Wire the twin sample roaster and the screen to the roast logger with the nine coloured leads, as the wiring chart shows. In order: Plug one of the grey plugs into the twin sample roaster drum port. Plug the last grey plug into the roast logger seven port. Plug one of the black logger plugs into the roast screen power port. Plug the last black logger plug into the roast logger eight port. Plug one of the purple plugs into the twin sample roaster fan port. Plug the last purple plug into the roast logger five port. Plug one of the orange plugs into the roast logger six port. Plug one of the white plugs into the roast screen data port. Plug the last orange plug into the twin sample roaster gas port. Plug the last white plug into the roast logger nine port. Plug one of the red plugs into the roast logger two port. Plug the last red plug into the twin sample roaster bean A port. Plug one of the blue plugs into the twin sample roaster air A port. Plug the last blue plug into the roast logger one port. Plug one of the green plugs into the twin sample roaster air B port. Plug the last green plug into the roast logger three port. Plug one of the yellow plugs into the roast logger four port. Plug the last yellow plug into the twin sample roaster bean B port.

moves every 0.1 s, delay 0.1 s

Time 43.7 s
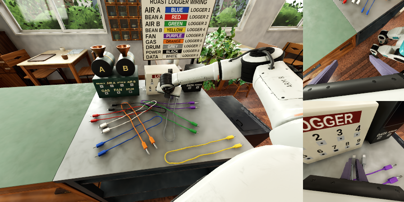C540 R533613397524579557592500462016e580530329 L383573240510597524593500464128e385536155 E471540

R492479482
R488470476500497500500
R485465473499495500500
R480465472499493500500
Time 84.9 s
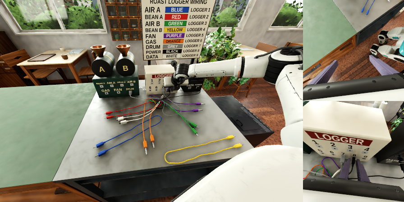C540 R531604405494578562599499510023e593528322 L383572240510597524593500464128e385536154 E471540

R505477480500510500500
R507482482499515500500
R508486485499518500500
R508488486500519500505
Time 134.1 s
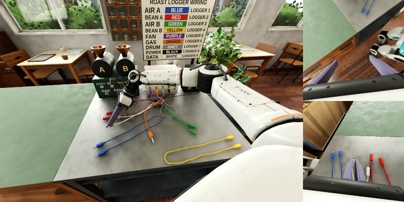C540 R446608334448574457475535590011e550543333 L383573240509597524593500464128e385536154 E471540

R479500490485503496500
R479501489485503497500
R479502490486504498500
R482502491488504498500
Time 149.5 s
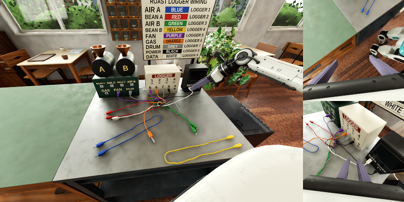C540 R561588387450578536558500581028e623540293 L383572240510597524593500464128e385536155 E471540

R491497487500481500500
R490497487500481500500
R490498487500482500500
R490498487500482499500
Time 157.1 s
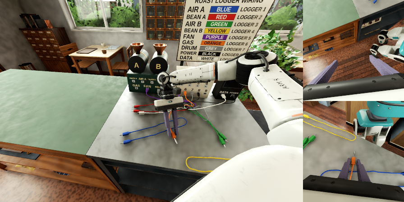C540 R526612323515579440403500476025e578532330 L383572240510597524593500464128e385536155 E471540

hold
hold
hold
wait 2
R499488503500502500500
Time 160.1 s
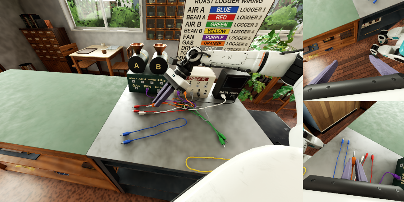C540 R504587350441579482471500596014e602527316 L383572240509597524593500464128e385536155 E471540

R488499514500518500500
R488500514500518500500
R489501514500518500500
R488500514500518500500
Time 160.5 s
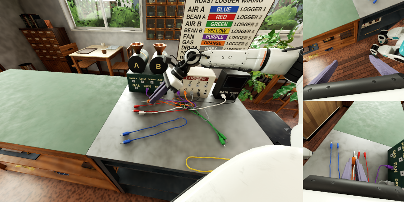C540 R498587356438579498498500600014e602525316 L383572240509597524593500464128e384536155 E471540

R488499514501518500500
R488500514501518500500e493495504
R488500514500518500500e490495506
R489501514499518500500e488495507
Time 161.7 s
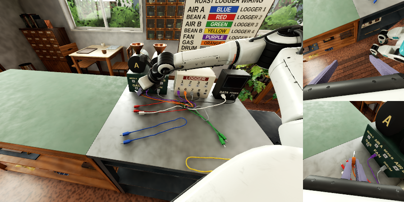C540 R483588375458579544573500569014e583518325 L383572240509597524593500464128e385536155 E471540

R489502514500518500500
R490503514500518500500
R490503513500518500500
R490504513501518500500
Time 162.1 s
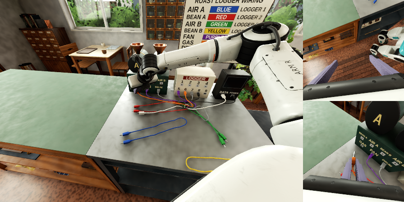C540 R478589381472579554589500546014e569516329 L383572240509597524593500464128e385536155 E471540

R490505514501518500500
R492507514500518500500e465500501
R493508513500518500500
R493511512500518500500
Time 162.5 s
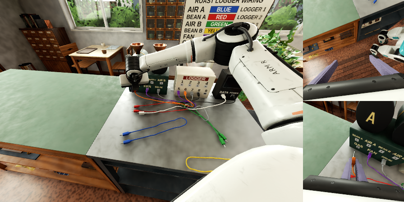C540 R474592388488579560598500520014e554516330 L383572240509597524593500464128e385536155 E471540

R493513513501518500500
R494515514501517500500
R495516514500515500500
R497517511500510500500
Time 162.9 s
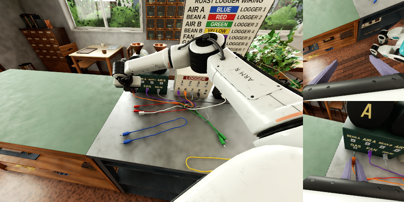C540 R471598394505579561600500492014e538522329 L383572240509597524593500464128e385536155 E471540

R499516508
R501510505501501500500
R500505502
R500502501
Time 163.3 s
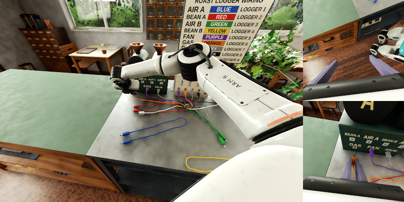C540 R471604397509579561599500486014e531528328 L383572240509597524593500464128e384536155 E471540

R500501501
hold
hold
hold
R500499505
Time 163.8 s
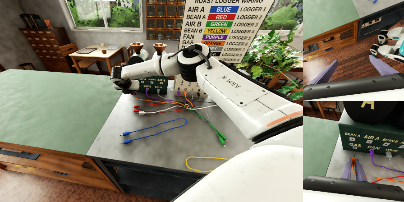C540 R471604397509579561599500486014e531528329 L383572240510597524593500464128e385536155 E471540

R501499510
R501500509
R500500507
R500499507
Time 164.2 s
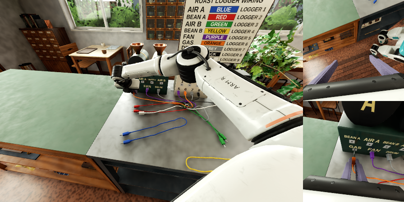C540 R471604400509579561599500486014e530529328 L383572240509597524593500464128e385536155 E471540

R500499506
R501500505
R501500504
R500500503
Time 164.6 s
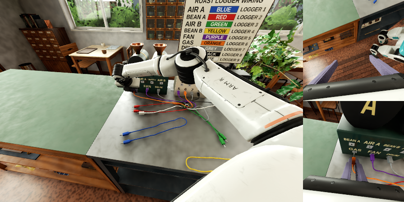C540 R471604403509579561599500486014e529530328 L383572240509597524593500464128e385536155 E471540

hold
hold
R500500504
R501500507
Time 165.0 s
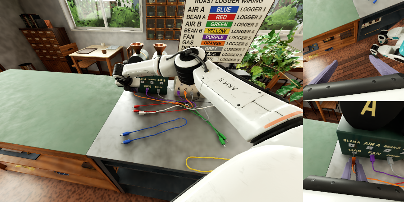C540 R471604403509579561599500486014e529530328 L383572240509597524593500464128e385536155 E471540

R501500508
R501500510
hold
hold
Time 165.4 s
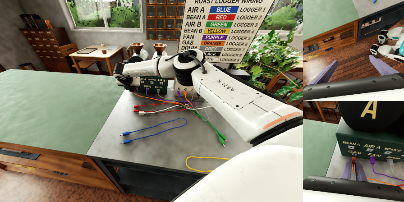C540 R472604406509579560599499486014e528532328 L383572240509597524593500464128e385536155 E471540

R501501508503500500500
R501501512504500500500
R502501514
R503501516
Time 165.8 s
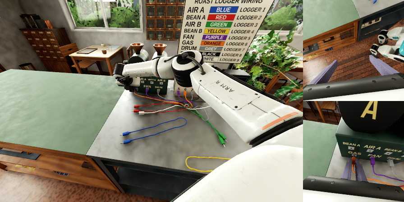C540 R472604407510578562599499485014e527532328 L383572240509597524593500464128e384536155 E471540

R502501512
hold
hold
R501501509
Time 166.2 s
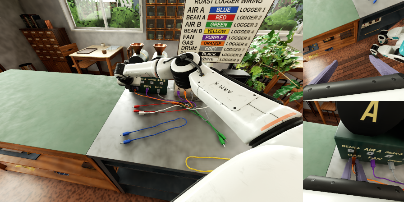C540 R472604410510578562599500485014e526533328 L383572240509597524593500464128e384536155 E471540

R502501511
R502501512
hold
hold
R501500505501499501500
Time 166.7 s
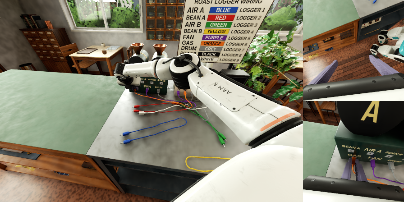C540 R472604410510578562599499485014e525534328 L383572240509597524593500464128e384536155 E471540

R500499499499499501500
R500499497499500501500
hold
R499499498
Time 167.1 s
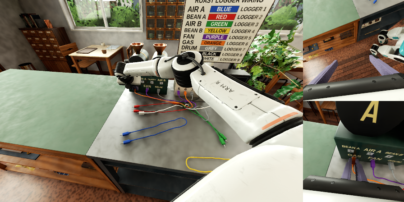C540 R472604409509578561599500486014e527533328 L383572240510597524593500464128e385536154 E471540

hold
hold
R500499498499500500511
hold
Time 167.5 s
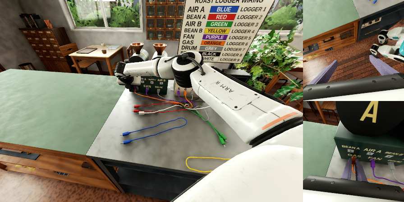C540 R472604409509578561599500486014e527533328 L383572240510597524593500464128e385536154 E471540

hold
hold
hold
hold
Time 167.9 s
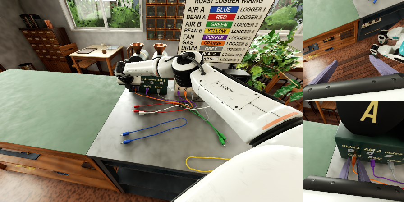C540 R472604409509579561599500486025e527533328 L383572240510597524593500464128e385536155 E471540

R500500500
R500498498
R499490491500499500500
R499480484500497500500
R501476479500491500500
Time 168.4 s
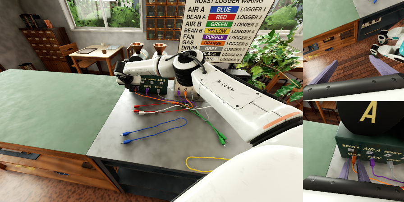C540 R472602407508579561599500486025e529531328 L383572240510597524593500464128e385536154 E471540

R505478478500485500500
R507483479500483500500e541476503
R507487481499482500506
R508489482499482500500
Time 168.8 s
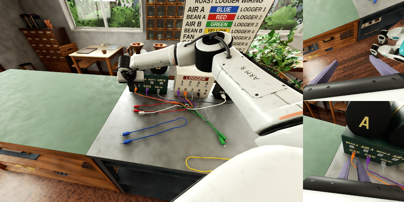C540 R473592397496578562600500506025e544520330 L383572240510597524593500464128e384536155 E471540

R509491482500482500500
R510493482500482500500
R511495482499483500500
R512496482499483500500
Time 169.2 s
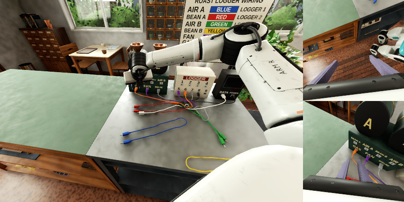C540 R477588389479578559594500533031e561516330 L383572240510597524593500464128e385536155 E471540

R513498482499482500500
R514499482500482500500
R514500482500482500500
R514500482499483499500e532503489
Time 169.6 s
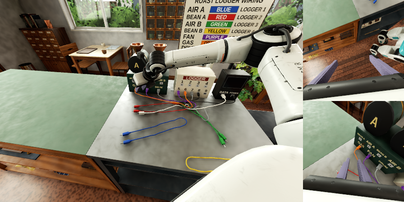C540 R483587381464578551582500558031e578518327 L383572240510597524593500464128e385536155 E471540

R514501483499483499500e528504489
R514502483499482500500e529508488
R514504483500482500500
R513505483500482500500
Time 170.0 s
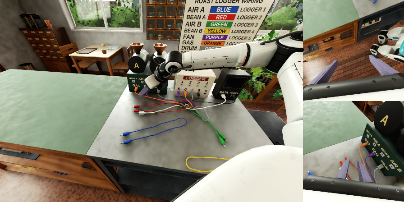C540 R490587373452579539563500577031e591520322 L383572240510597524593500464128e385536155 E471540

R512507484499482500500
R511509485500482500500
R511511485500482500500
R510514486500482500500
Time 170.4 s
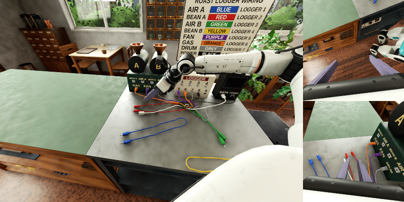C540 R495590366443579525540500592031e600526317 L383572240510597524593500464128e385536155 E471540

R508516488500483499500
R506514490500485500500
R505511492500489500500
R504507495500493500500
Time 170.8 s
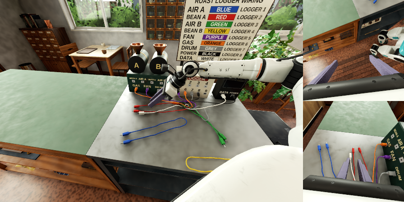C540 R499596360439579509516500599031e603530316 L383572240510597524593500464128e385536155 E471540

R502503498500496500500
R501501499
R500501499
hold
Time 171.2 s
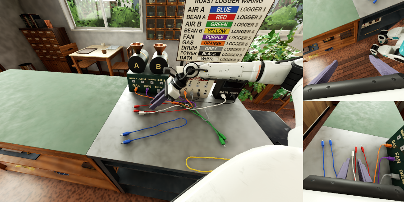C540 R500598359438579505508500600031e604531316 L383572240510597524593500464128e385536155 E471540

hold
hold
R487504500500497500491
R475509500500495500500
R471512500500494500500e473497518
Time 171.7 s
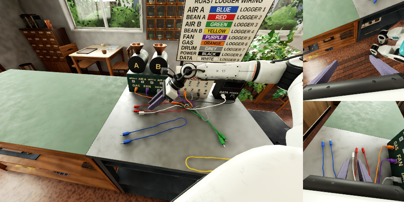C540 R496600359438579503505500600031e602531317 L383572240509597524593500464128e384536155 E471540

R473513500500495500500
R481513500501497500500
R489514500501498500500
R494514501
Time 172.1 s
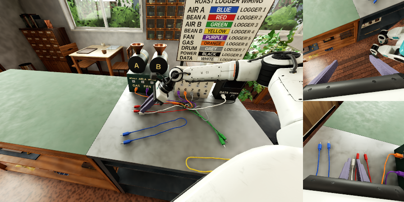C540 R486606359439579499499500600022e591531324 L383573240509597524593500464128e385536155 E471540

R496515500
R498509500
hold
hold
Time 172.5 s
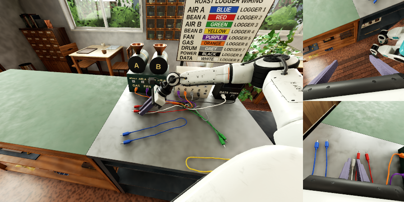C540 R484611359439579499498500600022e588534325 L383573240509597524593500464128e385536155 E471540

R500500500500500500478
hold
hold
hold
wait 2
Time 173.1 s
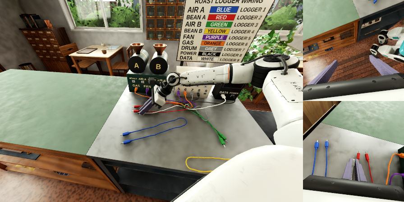C540 R484611359439579499498500600011e588534325 L383573240510597524593500464128e385536155 E471540

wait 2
R500498499505500500500
R500495497510499500500
R500494495514498500500
R501496494517498501500
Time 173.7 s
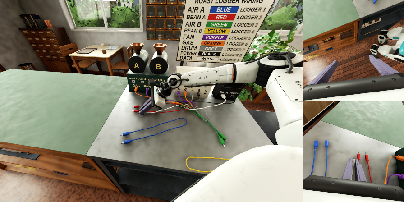C540 R484609358439579507497489599011e590532325 L383573240510597524593500464128e385536155 E471540

R500498494518498501500e511500494
R500499494517498501500
R500500494517498501500
R500500494518497501500
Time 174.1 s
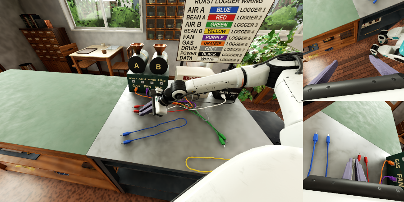C540 R485609355437573525495463593011e595531322 L383573240510597524593500464128e385536154 E471540

R500500494518497501500
R500501495517498502500
R500503496514499502500
R500504497511499501510
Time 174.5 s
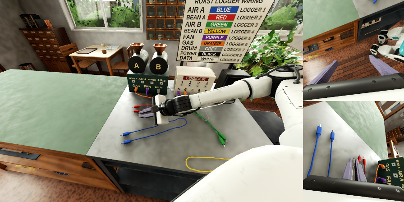C540 R485609352434563541493441580011e598539320 L383573240510597524593500464128e385536154 E471540

R499502499506499501506
hold
R500500501
hold
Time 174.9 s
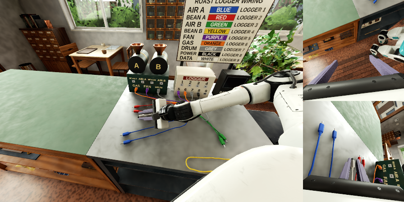C540 R484610352433559545493435575017e599543319 L383573240510597524593500464128e385536155 E471540

R500500499497500499503
R500500498494500499500
R500499497491500499500
R501500496489500499500
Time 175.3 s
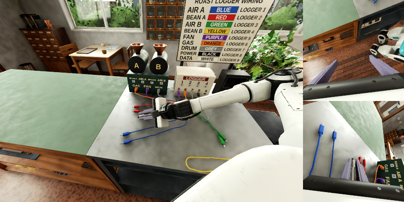C540 R484610351434563541492440579017e599541319 L383573240510597524593500464128e385536155 E471540

R501500495488500499500
R500501495488500499500e495484503 Le500501500
R500501495490500499500
R501501497492500499511
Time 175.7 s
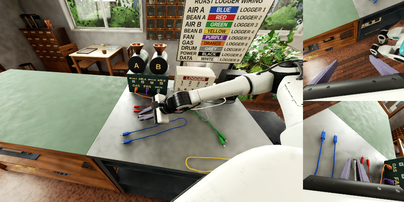C540 R484610349435570529491455589020e598535320 L383573240509597524593500464128e385536155 E471540

R501496498491500499500e499494500
R501488501490500498500e502493499
R507483503488500498500e506495496
R514483504485500498500e509499494
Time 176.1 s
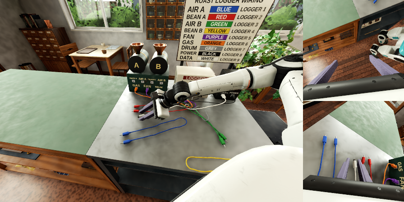C540 R486606349437575519490468594031e597532320 L383572240510597524593500464128e385537155 E471540

R521486505483500499500
R524488506483500499500
R521490505486500499500
R515493503490499499500
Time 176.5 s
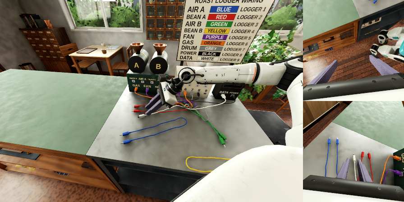C540 R495600352438579500490492599031e602532317 L383572240510597524593500464128e385536155 E471540

R509496502494500499500
R505498502
R502500501499500500500
hold
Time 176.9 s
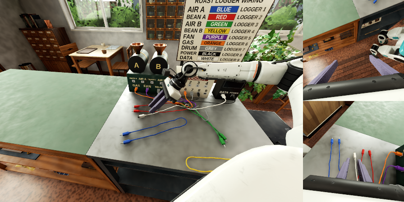C540 R499598353439579494490500600031e602532317 L383572240510597524593500464128e385536155 E471540

R500500500
hold
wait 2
R490504501500495500493
R480508501500490500500
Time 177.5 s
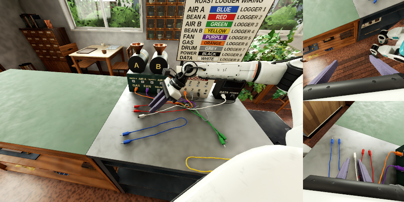C540 R499598352439579494490500599031e602532317 L383572240510597524593500464128e385536155 E471540

R475512501500488500500
R475513501500488500500
R482514500500492500500
R489514500501496500500
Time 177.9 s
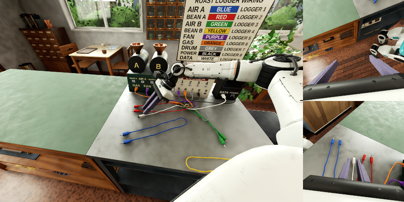C540 R489603353441579483473501596024e590534325 L383572240509597524593500464128e385536155 E471540

R494515500
R496515499
R498510500500500500500
hold
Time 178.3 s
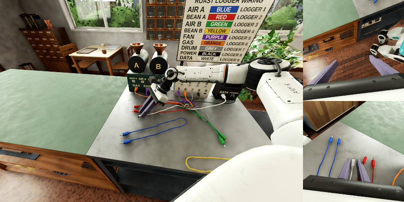C540 R485610353442579481469500595024e586536327 L383572240509597524593500464128e385536155 E471540

hold
R500499500500500500476
R500500500
hold
hold
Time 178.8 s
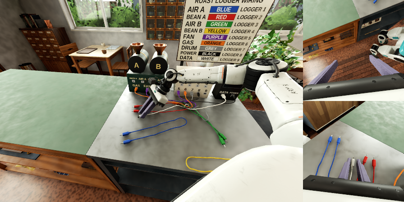C540 R485610353442579481469500595020e585537327 L383572240510597524593500464128e385536155 E471540

hold
hold
hold
hold
R501498497495501499500e498496500
